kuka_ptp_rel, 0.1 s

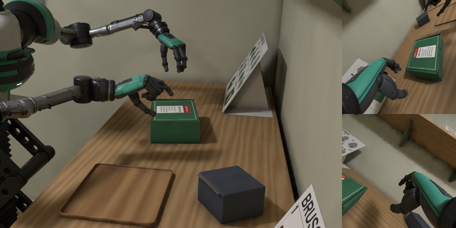R joints 67 51 -81 123 160 56 -91, 559 -55 167, 74 20 -64, 61 18 77, 41, tips 14 8 125, 15 85 126, 7 44 74, -10 40 66, -21 39 60. L joints 41 71 -20 97 95 -64 -25, 532 356 176, 14 -9 -99, -78 60 -17, 60, tips 15 -9 125, 24 -85 126, 6 -84 126, -10 -40 66, -21 -39 60. Torso joints 269. Base. Camera 768 -1230 533, -14 94 -32, 99 16 2

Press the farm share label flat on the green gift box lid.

R: PTP_REL {A1 0.01, A2 -0.04, A3 -0.01, A4 0.01, A5 0.01, A6 0.05, A7 -0.04}
R: GRIP(41.3)
L: PTP_REL {A1 -0.42, A2 0.43, A3 0.33, A4 -0.08, A5 0.56, A6 0.11, A7 -0.37}
L: GRIP(66.6)
